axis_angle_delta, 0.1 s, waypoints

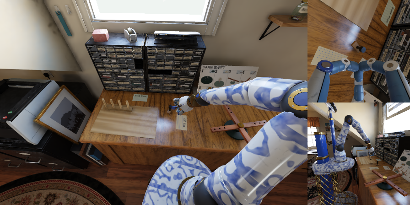R 498 142 174, 35 39 -85, 92 4 40, 0, tips 0 -8 133, 7 4 134, -6 4 135. Base. Camera 14 170 784, 61 16 -78, 26 -97 0

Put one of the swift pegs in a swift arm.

position: -0.8 10.2 -0.4; rotation: 0.08 -0.70 0.71 14.3; gripper: 0.0; thumb: 0.0 0.2 -0.1; index: -0.6 -0.3 -0.4; middle: 0.6 -0.3 -0.4
base: 0.0 -0.1 0.0
